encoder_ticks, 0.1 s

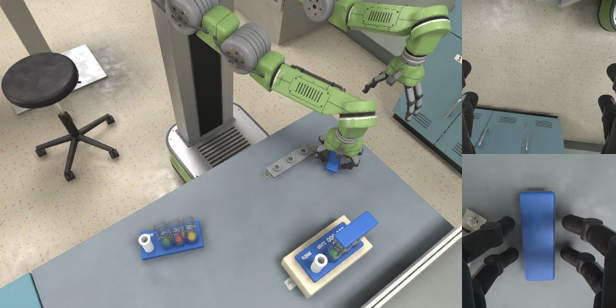R joints -17 34 28 29 49 -114 25, 596 15 22, -10 18 -98, 86 51 0, 45, tips 19 -30 146, 18 30 147, -18 31 147, -18 -31 147. L joints 6 8 53 51 127 141 124, 574 240 97, 3 -3 -100, -100 -7 -3, 126, tips 18 74 147, 18 -74 147, -18 -74 147, -18 74 147. Torso joints 704. Camera 863 -557 867, -45 33 -83, 59 81 0
1852,2429,2367,2382,2611,747,2332,45,19,-30,146,18,30,147,-18,31,147,-18,-31,147,2113,2139,2648,2623,3490,3655,3456,126,18,74,147,18,-74,147,-18,-74,147,-18,74,147,704

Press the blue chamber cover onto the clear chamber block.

1852,2426,2363,2386,2605,757,2325,35,19,-27,146,18,28,147,-18,29,147,-18,-29,147,2113,2140,2647,2623,3491,3655,3456,126,18,74,147,18,-74,147,-18,-74,147,-18,74,147,704
